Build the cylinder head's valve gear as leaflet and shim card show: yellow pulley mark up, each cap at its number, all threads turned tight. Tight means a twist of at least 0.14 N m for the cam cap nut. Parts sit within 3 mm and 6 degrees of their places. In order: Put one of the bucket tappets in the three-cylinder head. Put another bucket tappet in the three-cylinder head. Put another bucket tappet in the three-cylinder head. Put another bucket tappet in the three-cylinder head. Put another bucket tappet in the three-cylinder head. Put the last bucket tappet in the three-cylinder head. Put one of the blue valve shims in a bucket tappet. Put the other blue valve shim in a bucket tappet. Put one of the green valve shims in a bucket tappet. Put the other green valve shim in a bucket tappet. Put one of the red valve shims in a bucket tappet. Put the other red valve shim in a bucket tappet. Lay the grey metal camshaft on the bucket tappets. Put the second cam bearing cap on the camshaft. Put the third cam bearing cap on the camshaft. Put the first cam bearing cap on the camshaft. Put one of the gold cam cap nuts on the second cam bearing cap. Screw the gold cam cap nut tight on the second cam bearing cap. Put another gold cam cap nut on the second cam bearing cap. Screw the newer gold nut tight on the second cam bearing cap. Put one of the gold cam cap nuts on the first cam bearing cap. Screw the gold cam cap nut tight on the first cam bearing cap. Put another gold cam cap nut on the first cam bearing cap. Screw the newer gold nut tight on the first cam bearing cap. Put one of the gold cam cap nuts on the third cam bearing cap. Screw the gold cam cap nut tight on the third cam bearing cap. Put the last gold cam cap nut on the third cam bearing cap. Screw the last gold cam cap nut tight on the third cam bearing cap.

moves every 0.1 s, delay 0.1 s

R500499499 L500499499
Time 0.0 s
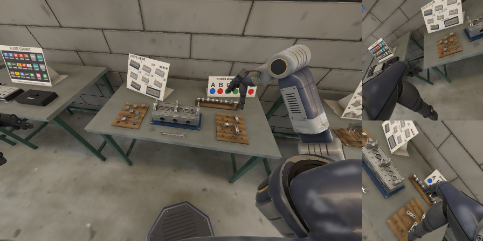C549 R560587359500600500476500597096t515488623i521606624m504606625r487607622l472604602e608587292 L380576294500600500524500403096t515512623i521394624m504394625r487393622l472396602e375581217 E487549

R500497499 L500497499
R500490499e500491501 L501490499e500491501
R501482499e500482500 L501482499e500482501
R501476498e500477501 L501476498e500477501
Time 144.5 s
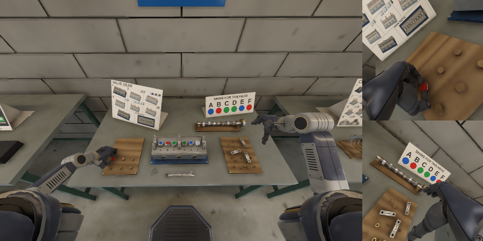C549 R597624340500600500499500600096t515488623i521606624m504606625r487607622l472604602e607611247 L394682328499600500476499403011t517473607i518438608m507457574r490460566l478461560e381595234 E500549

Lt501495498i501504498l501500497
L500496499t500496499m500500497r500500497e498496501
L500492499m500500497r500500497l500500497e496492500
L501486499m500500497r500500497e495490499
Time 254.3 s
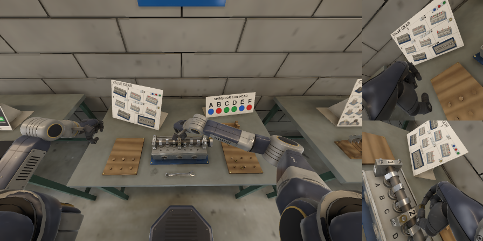C549 R497649350500600500439500580002t518534606i518558607m507545562r490542556l478541551e586597299 L399625333500600500502500400020t517478606i517428608m506457574r490460566l478461560e382594233 E500549

hold
Rt500502499i500497498
Rt500501500i500500501
Rt500499500i500502500
Rt500497500i500503500
Rt500495501i500504499
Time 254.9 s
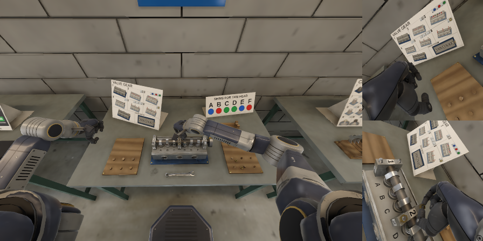C549 R497649350500600500439500580003t518534606i518559608m507545562r490542556l478541551e586597299 L399625333500600500502500400020t517478606i517428608m506457574r490460566l478461560e382594233 E500549

Rt500496500i499503500
Rt500499500i499503500m500499504r500500503l500500502
Rm500499506r500499503l500499503
R500498498500498501500m499500507r500498507l501498506
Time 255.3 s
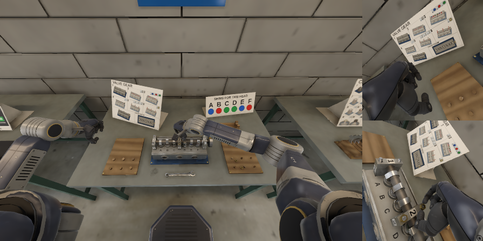C549 R497650350500600500439500580010t518529606i518563607m507545563r490542557l478541551e586597298 L399625333500600500502500400020t517478606i517428608m506457574r490460566l478461560e382594233 E500549

R500496498500493501500m499500506r500499505l500499503
R501495499500490500500m500500505
R501497499500489500500m500499504r500500502l500500502e504489505
R500499495500491500500m500500502r500500502
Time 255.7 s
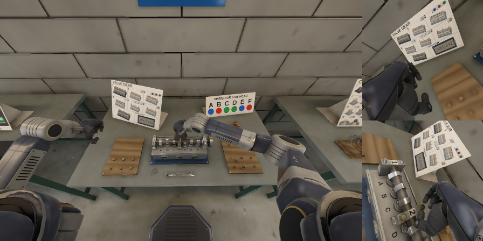C549 R497648349500600500433500574009t518530606i518564607m506544572r490540563l478540556e587595299 L399625333500600500502500400020t517478606i517428608m506457574r490460566l478461560e382594233 E500549

R500500487m500500501r500500502
R504499490r500500502l500500502
R514499506m500500501
R514500518
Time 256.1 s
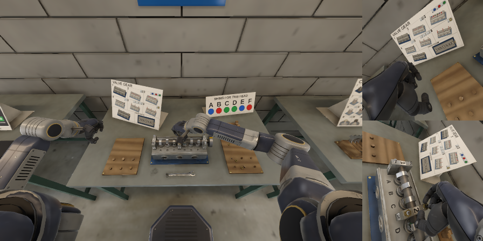C549 R497648346500600500427500568009t518530606i518565608m506543574r490540565l478540558e590594298 L399625333500600500502500400020t517478606i517428608m506457574r490460566l478461560e382594233 E500549

R505501523l501499501
R487500508i500499500
R480499490e487499508
R486499479
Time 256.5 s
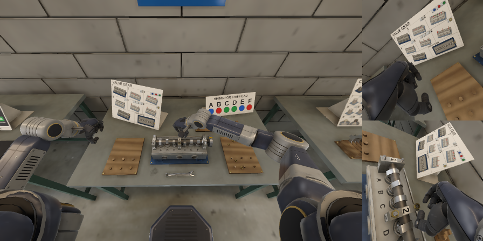C549 R497648352500600500427500568009t518529606i518565607m506543574r490540566l479539560e587593300 L399625333500600500502500400020t517478606i517428608m506457574r490460566l478461560e381594233 E500549

R497499475
R512500489t504501499
R521500508t501500500
R515500518
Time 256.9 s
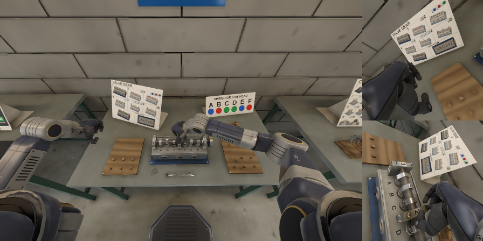C549 R497648346500600500427500568010t518529606i517565608m506543574r490540566l479539560e589594299 L399625333500600500502500400020t517478606i517428608m506457574r490460566l478461560e382594233 E500549

R505501523t499500500
R488500508
R480499490e487499508
R486499479
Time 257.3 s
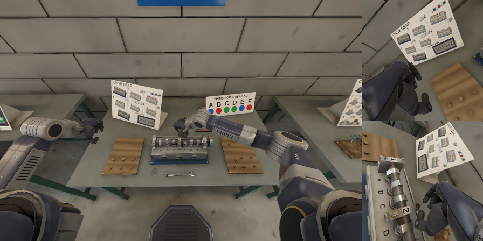C549 R497648352500600499427500568010t518529606i517565608m506543574r490540566l479539560e587593300 L399625333500600500502500400020t517478606i517428608m506457574r490460566l478461560e381594233 E500549

R498499475t505501500
R512499489
R521500508
R515501518
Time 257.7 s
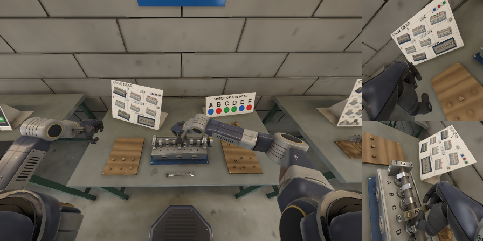C549 R497648346500600500427500568010t518529607i517565608m506543574r490540566l479539560e589594299 L399625333500600500502500400020t517478606i517428608m506457574r490460566l478461560e382594233 E500549

R505501523
R488500508e486496511
R480499490e487499509
R486499479
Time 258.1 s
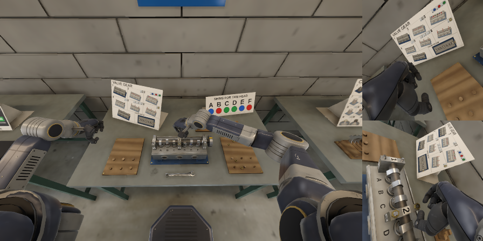C549 R497649352500600499427500568010t518529607i517565608m506543574r490540566l479539560e587592300 L399625333500600500502500400020t517478606i517428608m506457574r490460566l478461560e381594233 E500549

R497499475
R513499490
R522500508
R515500518
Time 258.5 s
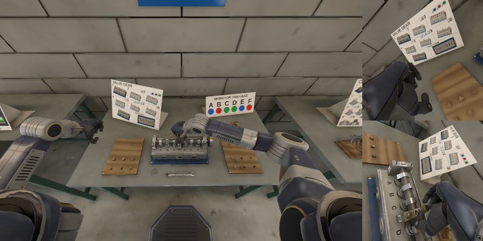C549 R497648346500600500427500568010t518529607i517565608m506543574r490540566l479539560e590594299 L399625333500600500502500400020t517478606i517428608m506457574r490460566l478461560e382594233 E500549

R505501523
R487500508e486496511
R479499490e487499508
R486499479e496502501
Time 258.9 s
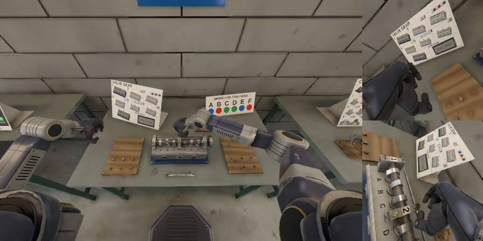C549 R497649352500600499427500568010t518529607i517565608m506543574r490540566l479539560e587592301 L399625333500600500502500400020t517478606i517428608m506457574r490460566l478461560e381594233 E500549

R498499475e507505493
R513499489t503502499
R521500508
R515500518
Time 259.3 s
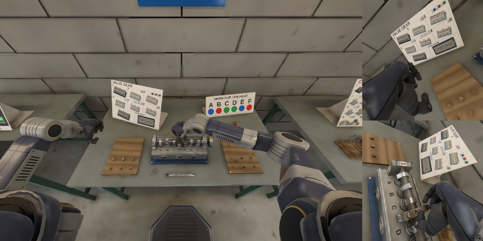C549 R497648346500600500427500568010t518529607i517565608m506543574r490540566l479539560e590593299 L399625333500600500502500400020t517478606i517428608m506457574r490460566l478461560e382594233 E500549

R505501523t499500500
R488500508
R480499490
R486499479e496502501
